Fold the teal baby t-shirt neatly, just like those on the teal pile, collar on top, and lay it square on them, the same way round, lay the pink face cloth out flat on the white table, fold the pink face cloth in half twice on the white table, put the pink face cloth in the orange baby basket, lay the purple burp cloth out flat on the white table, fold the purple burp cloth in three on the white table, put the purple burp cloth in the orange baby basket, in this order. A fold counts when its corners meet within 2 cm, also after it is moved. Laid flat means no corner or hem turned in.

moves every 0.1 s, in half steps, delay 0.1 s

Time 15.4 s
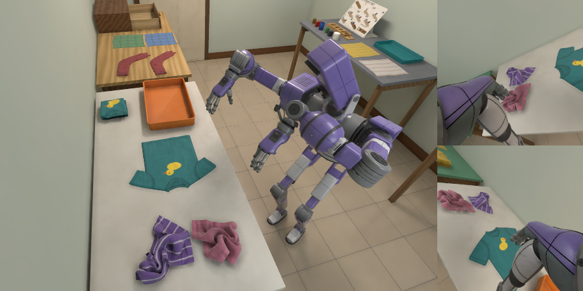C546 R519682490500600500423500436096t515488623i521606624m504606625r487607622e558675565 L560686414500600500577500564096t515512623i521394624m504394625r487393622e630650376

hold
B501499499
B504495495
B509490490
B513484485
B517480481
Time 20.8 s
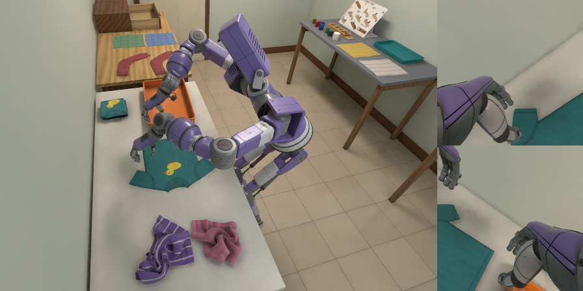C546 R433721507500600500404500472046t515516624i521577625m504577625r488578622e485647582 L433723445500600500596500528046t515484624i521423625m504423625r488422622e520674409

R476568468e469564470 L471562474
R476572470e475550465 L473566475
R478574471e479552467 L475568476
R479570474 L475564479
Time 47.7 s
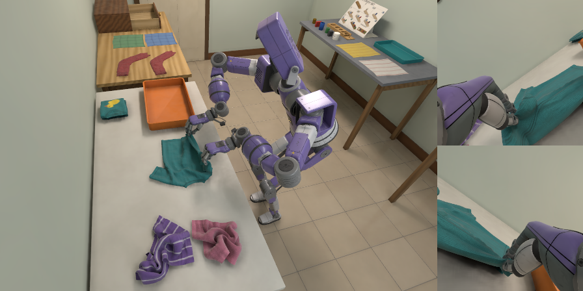C546 R479745509456589487415454475000t516537625i521550626m506550625r488547622e517681590 L502737456456589487585546525000t517462625i522449626m505452626r488452622e582692403

R517514506501500503500 L536534511501500503500
R517512506499500504500 L536530511499500504500
R517512504 L538530511
R516512505499500502500e499502494 L540528512499500502500
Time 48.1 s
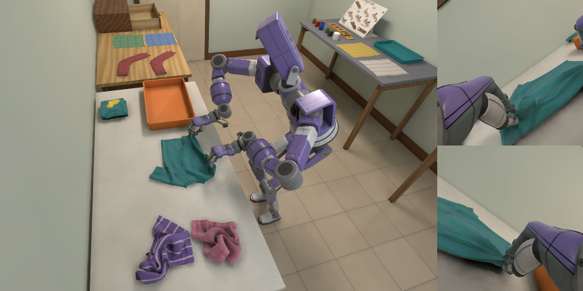C546 R483748510454588486416452475000t516537625i521550626m506550625r488547622e517684591 L510743458454588486584548525000t517462625i522449626m505452626r488452622e584696403

R516512505499500502500e496494488 L538526511499500502500
R512508503e496494488 L532522509
R511506502501500503500e498502492 L524516506499500502500
R506504502e499502497 L516510505
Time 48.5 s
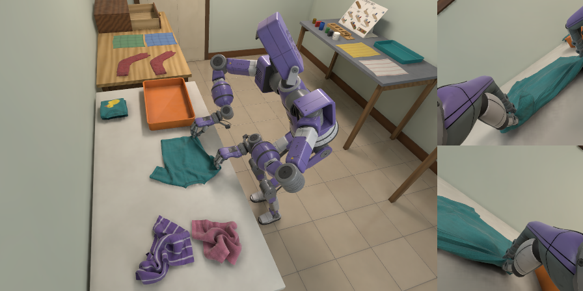C546 R486750511453587486417451475000t516537625i521550626m506550625r488547622e517684589 L517748460453587486583549525000t517462625i522449626m505452626r488452622e587701404

R503502502 L508506503
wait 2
L500500500
R500500500
R502500501 L502500501
R506502502 L505500503501500498500
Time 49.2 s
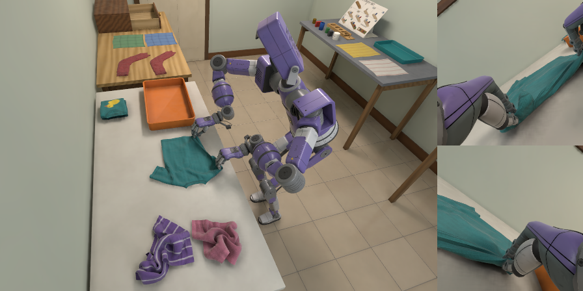C546 R486750511452587486417450475000t516537625i521550626m506550625r488547622e517684589 L519750461452587486583550525000t517462625i522449626m505452626r488452622e587702404

R509502504 L508500503502500494500
R511502505 L509502504503500492500
R513502506 L512502503503500492500
R516502505 L514502504502500489500
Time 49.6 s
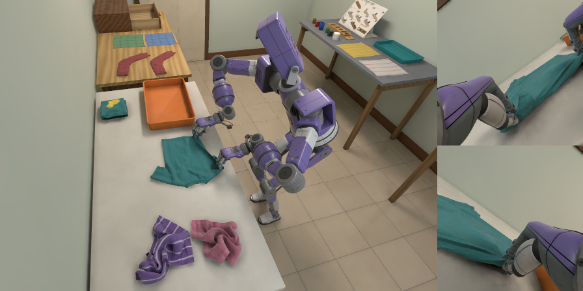C546 R488750512452587486417450475000t516537625i521550626m506550625r488547622e517684589 L520750461455588487585547525000t517462625i522449626m505452626r488452622e587702404

R518502505 L516502505503500488500
R517502506 L516502505502500489500e495490497
R517504506500502500500 L516502505502500489500
R517504506 L514502504502500489500
